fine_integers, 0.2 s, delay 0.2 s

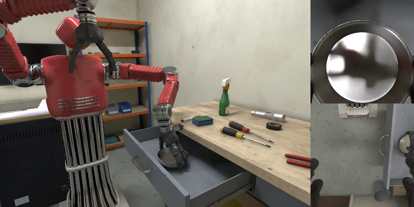R 470 46 1174, 0 0 -100, 0 100 0, 126, tips 18 -74 147, 18 74 147, -18 74 147, -18 -74 147. L 517 360 746, 1 23 -97, 100 0 1, 126, tips 18 77 144, 18 -78 144, -18 -78 144, -18 78 143. Camera 1121 -41 1179, -86 45 -23, 47 88 -3
46978,4587,117411,6,-31399,-8,12610,1842,-7382,14668,1842,7363,14674,-1842,7363,14674,-1842,-7363,14674,51653,36015,74567,-21009,-21025,-2537,12610,1846,7692,14404,1842,-7772,14406,-1842,-7792,14359,-1842,7816,14338

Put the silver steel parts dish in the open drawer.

46961,4575,117421,5,-31410,-17,12610,1842,-7381,14668,1842,7362,14674,-1842,7362,14674,-1842,-7362,14674,51659,35907,73965,-21008,-21026,-2536,12387,1760,5733,14981,1942,-4531,15219,-1742,-4936,15175,-1742,4162,15214
